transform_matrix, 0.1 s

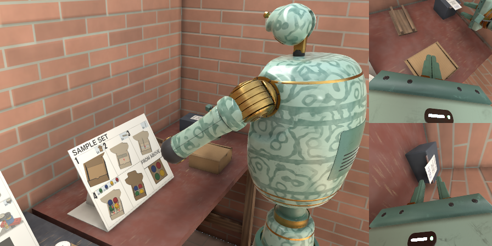R 682 -320 96, 93 11 -34, 33 11 94, 30. L 450 -29 153, 67 -37 -64, -47 -88 0, 0. Base. Camera -507 1050 784, 67 -65 -37, -69 -72 1
right matrix: -0.140 0.333 0.933 0.682 0.988 0.107 0.110 -0.320 -0.063 0.937 -0.344 0.096; gripper: 0.030
left matrix: 0.566 -0.474 0.674 0.450 -0.302 -0.880 -0.366 -0.029 0.767 0.004 -0.641 0.153; gripper: 0.000
base: 0.000 0.000 0.000

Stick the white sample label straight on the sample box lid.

right matrix: -0.140 0.334 0.932 0.682 0.988 0.106 0.110 -0.320 -0.062 0.937 -0.345 0.094
left matrix: 0.567 -0.474 0.673 0.450 -0.302 -0.880 -0.366 -0.029 0.766 0.004 -0.642 0.152; gripper: 0.005
